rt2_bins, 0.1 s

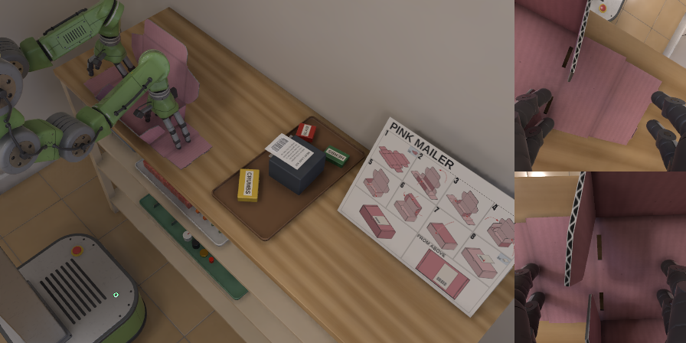R 498 -116 875, 1 0 -100, 1 100 0, 126, tips 18 -74 146, 18 74 147, -18 74 147, -18 -74 147. L 496 155 907, -12 13 -98, -40 90 16, 109, tips 18 63 147, 18 -61 147, -18 -62 147, -18 64 147. Base. Camera -73 -1092 2110, 42 43 -80, 71 -70 0

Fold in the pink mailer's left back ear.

0 128 128 128 128 128 128 18 128 128 128 128 128 128 128 128 128 128 128 128 131 120 125 126 124 114 45 128 128 128 128 128 128 128 128 128 128 127 128 128 128 128
